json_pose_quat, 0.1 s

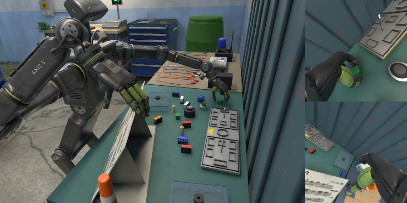R 381 -381 377, 0 0 -100, 100 0 0, 96, tips 15 -12 123, 21 106 124, 4 106 125, -13 107 122, -28 104 102. L 627 381 24, 0 0 -100, -95 32 0, 41, tips 15 -19 124, 24 -74 125, 6 -75 125, -10 -40 66, -21 -39 60. Base. Camera 617 -826 660, -29 83 -48, 95 31 -5
{"right": {"position": [0.381, -0.381, 0.377], "rotation": [0.001, -0.707, -0.707, 0.000], "gripper": 0.096, "thumb": [0.015, -0.012, 0.123], "index": [0.021, 0.106, 0.124], "middle": [0.004, 0.106, 0.125], "ring": [-0.013, 0.107, 0.122], "little": [-0.028, 0.104, 0.102]}, "left": {"position": [0.627, 0.381, 0.024], "rotation": [0.001, -0.583, 0.812, -0.001], "gripper": 0.041, "thumb": [0.015, -0.019, 0.124], "index": [0.024, -0.074, 0.125], "middle": [0.006, -0.075, 0.125], "ring": [-0.010, -0.040, 0.066], "little": [-0.021, -0.039, 0.060]}, "base": [0.000, 0.000, 0.000]}

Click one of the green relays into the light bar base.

{"right": {"rotation": [0.002, -0.707, -0.707, 0.000]}, "left": {"position": [0.627, 0.382, 0.024], "gripper": 0.022, "thumb": [0.015, -0.031, 0.124], "index": [0.024, -0.062, 0.125], "middle": [0.006, -0.064, 0.125], "little": [-0.021, -0.039, 0.059]}}
